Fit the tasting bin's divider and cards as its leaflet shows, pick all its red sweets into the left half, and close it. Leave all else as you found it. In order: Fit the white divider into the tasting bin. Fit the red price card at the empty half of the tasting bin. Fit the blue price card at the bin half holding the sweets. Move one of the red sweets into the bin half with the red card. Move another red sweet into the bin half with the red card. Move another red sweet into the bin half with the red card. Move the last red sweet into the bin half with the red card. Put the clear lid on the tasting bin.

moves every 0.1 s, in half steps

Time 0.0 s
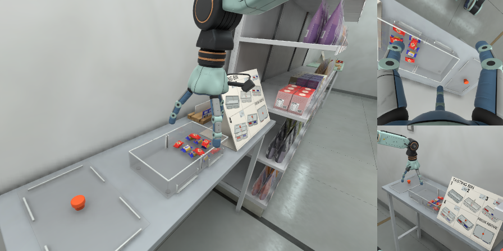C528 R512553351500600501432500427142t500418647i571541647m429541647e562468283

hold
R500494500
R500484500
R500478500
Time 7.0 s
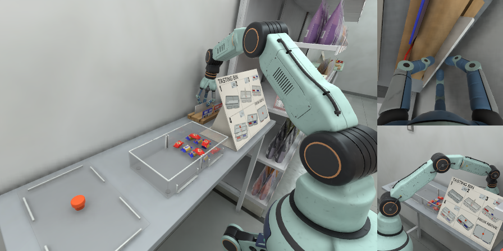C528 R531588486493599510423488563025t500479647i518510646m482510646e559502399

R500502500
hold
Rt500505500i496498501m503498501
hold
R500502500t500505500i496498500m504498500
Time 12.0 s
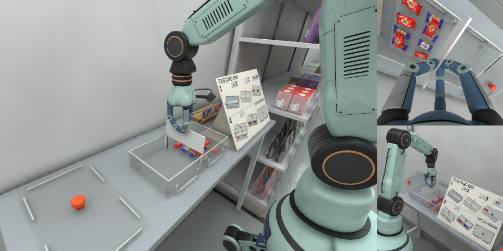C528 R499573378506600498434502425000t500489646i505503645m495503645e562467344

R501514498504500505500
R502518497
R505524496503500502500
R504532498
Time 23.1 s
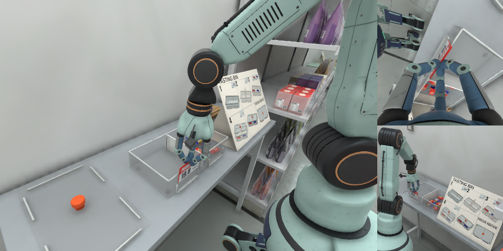C528 R506580347495600502424495565000t500491647i505504646m494504646e576463338

R497514501497500498500
R499514502
hold
R500502500
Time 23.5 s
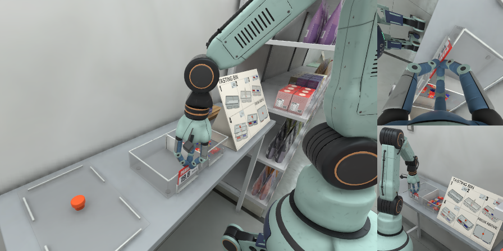C528 R505583348496600501424497565000t500491647i505504646m494505646e573463338

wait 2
Rt500512493i486491490m513491491
Rt500504498i495497497m505497497
Rt500499500i501500500m499501500
Rt500497500i503501500m497502500
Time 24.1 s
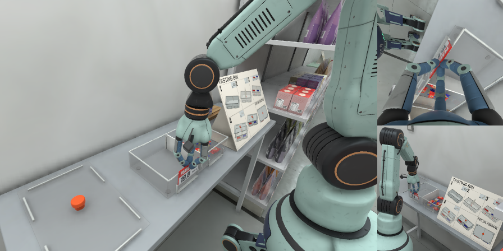C528 R505583348496600501424497565002t500490647i506505647m493505646e573463338

Rt500496500i504502500m496502500
Rt500494499i507503500m495502500
Rt500496499
Rt500498500i504501500m497501500
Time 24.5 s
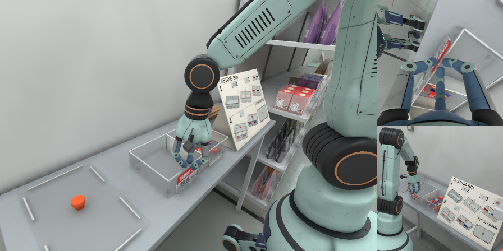C528 R505583348496600501424496565012t500484646i511507647m489507646e573463338

hold
Rt500501500
Rm499500500
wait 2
R500478507t500498500i502501500m498501500
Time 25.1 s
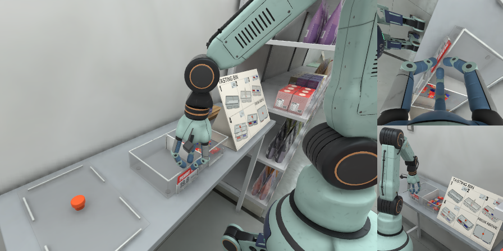C528 R505582348496600501424497565016t500484646i514508647m486508646e573463338

R499458521
R497454556498502499500
R495460592
R494472615
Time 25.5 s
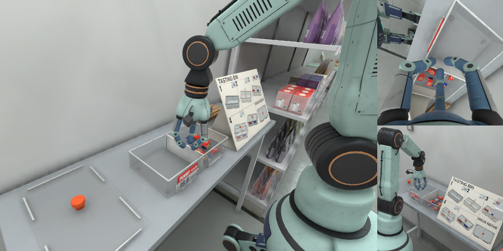C528 R505573362496600500425497566019t500482646i515509647m485509646e576463337

R493486624501502498500
R494494627
R491500630502502497500
R492504629
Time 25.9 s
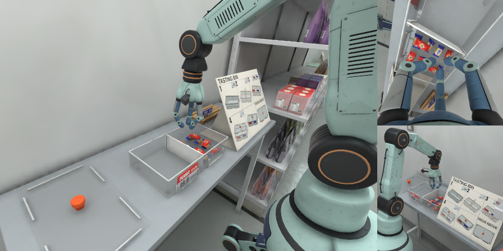C528 R504572390498600499426499567020t500482646i515509647m485509646e566465343

R492506629503502499500
R495508628503502499500
R498512628501502498500
R510518628
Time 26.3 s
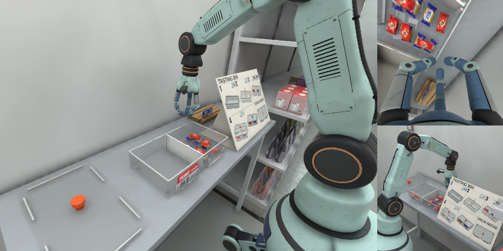C528 R503573417499600499426500568020t500482646i515509647m485509646e556472357

R522520624
R537520622
R551520617503498499500
R564524611503496499500
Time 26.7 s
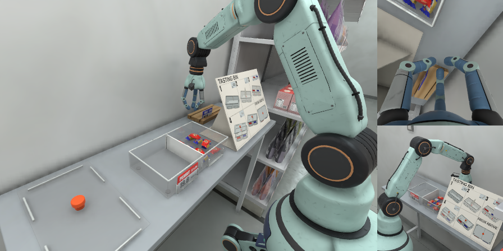C528 R513577443499600499426500567020t500482646i515509647m485509646e553480372

R574524603501496498500
R577524594501496498500
R579524585503494499500
R564520563
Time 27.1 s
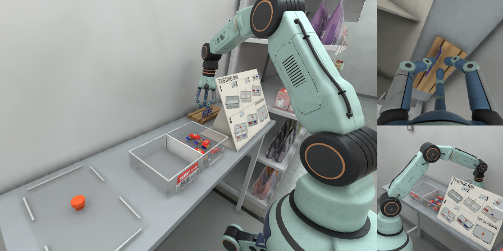C528 R529582462499600499423500564020t500482646i515509647m485509646e557488385

R545514541501498498500
R523508520
hold
R500500500
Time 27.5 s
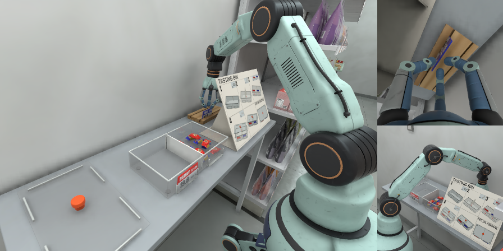C528 R534583466500600499423500564020t500482646i515509647m485509646e558490389

hold
hold
R496508495
R494516491
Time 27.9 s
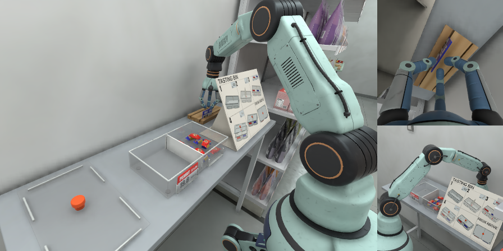C528 R533584465500600500423500564020t500482646i515509647m485509646e558490388

R497520493
R499518497
R500512500
hold
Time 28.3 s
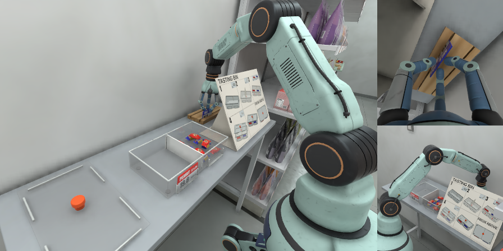C528 R533587465500600500423500564020t500482646i515509647m485509646e558491389

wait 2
Rt500505500i496497500m504498500
R500502500
Rt500505500i495497500m504498500
Rt500505500i495497500m504498500
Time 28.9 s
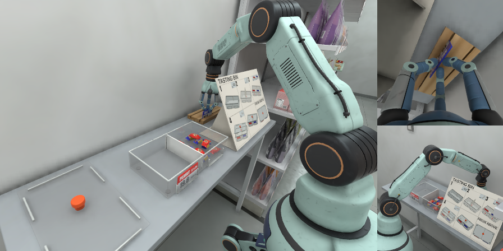C528 R533588465500600500423500564011t500487646i512506647m488507646e558491389

Rt500505500i495498500m504498500
Rt500503500i497498500m504497500
Rt500499500i500500499m504497500
Rm505497500
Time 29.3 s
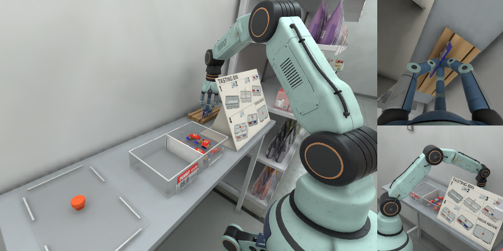C528 R533588465500600500423500564005t500489647i509506648m491506647e558491389

Rt500502499i498498499m502498499
Rt500509496i491494495m507495494
R500498500t500514493i484490490m514491489
R500482500t500517491i481488487m518489486
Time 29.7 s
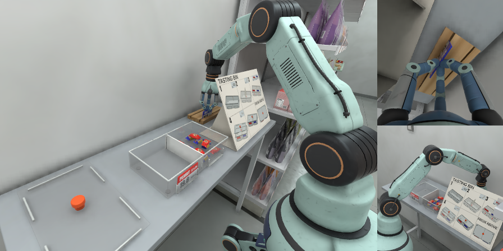C528 R533588465500600499423500564001t500490647i506504646m494504646e558491389

R498462499i483489488m517489488
R489444488502500501500
R477436473
R457438448502502501500
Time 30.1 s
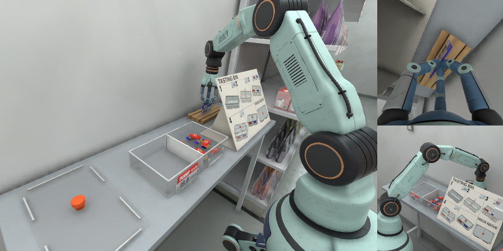C528 R530577462499600500423499564000t500491646i506504645m494504646e558486384

R440446427502502501500
R431456415501502503500
R432464410
R440468406499502502500
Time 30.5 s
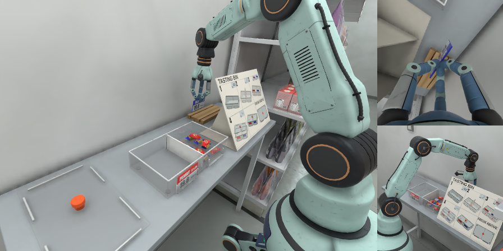C528 R517567445498600502424497565000t500491646i506504645m494504646e557478370

R450470398
R468472391501500503500
R486476386501498503500
R510482385
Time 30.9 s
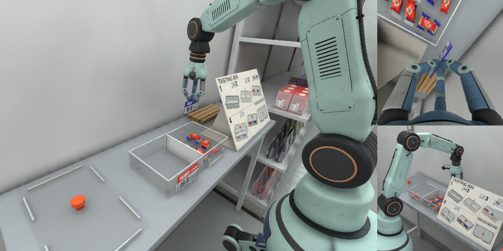C528 R509561421497600503424495565000t500491646i506504645m494504646e561470354

R528488387499498502500
R545496391499498502500
R556502396
R566508402500500500500
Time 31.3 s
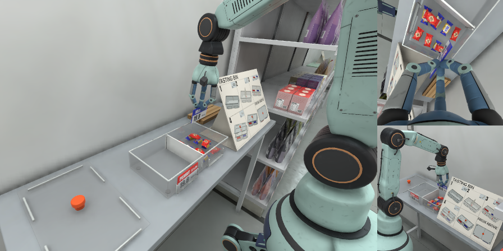C528 R517560398495600504423494564000t500491646i506504645m494504646e574463337

R573512407502502501500
R571524413499502502500
R564536424499502502500m515489489
R542548451
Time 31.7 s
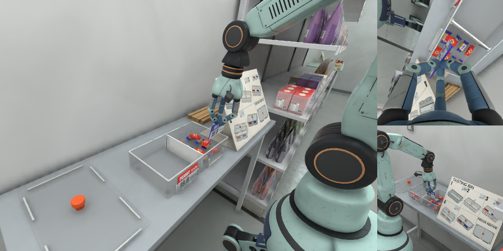C528 R532565379494600505424492565000t500491646i506504645m494504646e590462322

R518556476500500500500
R501556496
R495544504
R496524502
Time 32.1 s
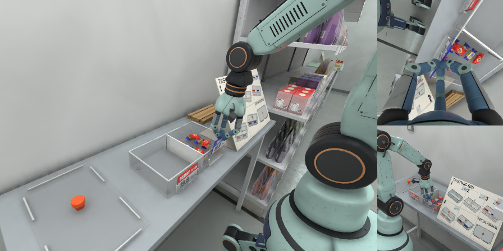C528 R533576376494600505424492565000t500491646i506504645m494504646e587461325

R499508502
hold
R500500500
hold
hold
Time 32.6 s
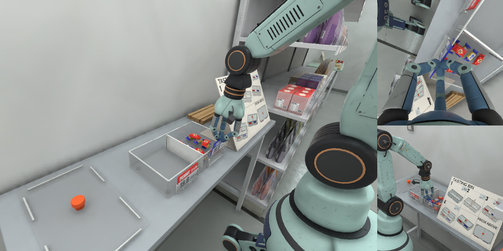C528 R533577376494600505424492565000t500491646i506504645m494504646e587461326

R497508505496500499500
R493516510492500497500
R493518510493500496500t499516490
R495516504495500497500
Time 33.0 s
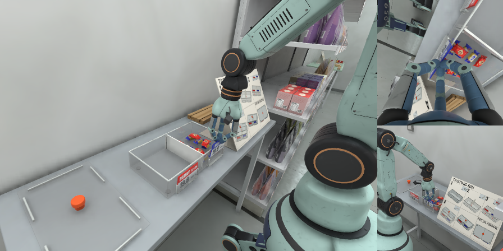C528 R532580378496600501424496565000t500491646i506504645m494504646e582462330

R500514500
R500512500499498497500t499516491m514489490
R500508500
R497504501500500500500
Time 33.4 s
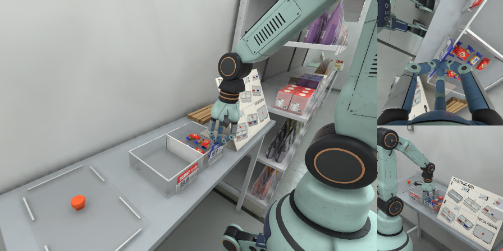C528 R532582378497600500424498565000t500491646i505505645m494504646e579462332

hold
hold
R501496496504500498500
R498490492510500495500t499516491
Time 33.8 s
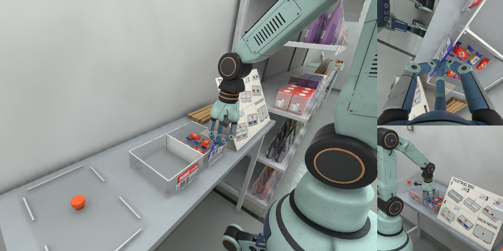C528 R532582378497600501424498565000t500491646i505505645m494504646e580462332

R498486492513500494500t499516491
R500486493510500495500t499516491
R499492497505500496500t499516491
R498498499t499516491
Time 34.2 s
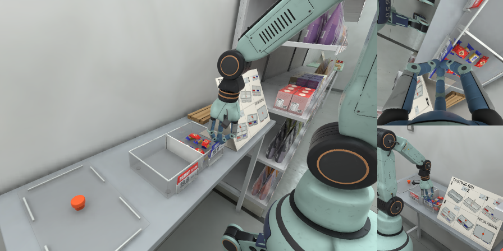C528 R532579376501600508424496565000t500491646i505505645m494504646e584462330

Rt499516491
Rt498516491
Rt498516491
Rt498516491
Rt498516491
Rt498516491
R502500501t498516491
R504502505495498504500t498516491i484488489
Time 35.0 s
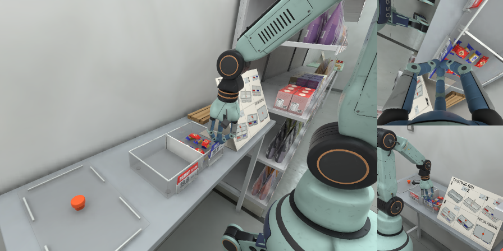C528 R532580376501600508424496565000t500491646i505505645m494504646e583462330

R503504509492498509500t498516491
R502508508494500506500t498516491
R501512503497500501500t498516490
R500512500498500499500t498516491
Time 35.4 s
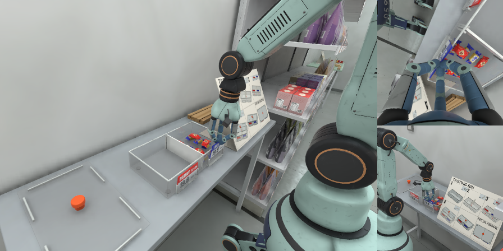C528 R532581378498600504423496564000t500491646i505504646m494504646e581462331

R500510500t498516491
Rt498516491
R500502500t498516490
Rt498516490i485488488
Rt498516490
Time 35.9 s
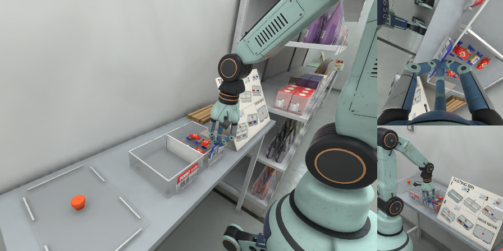C528 R532583378498600503423496564000t500491646i505504646m494504646e580462332

Rt498516491
Rt498516490m514490490
Rt498513493i488491492m511492493
Rt499504498i496497498m504497498
Rt500499500i501500500m499500500
Rt500497500i503501500m497501500
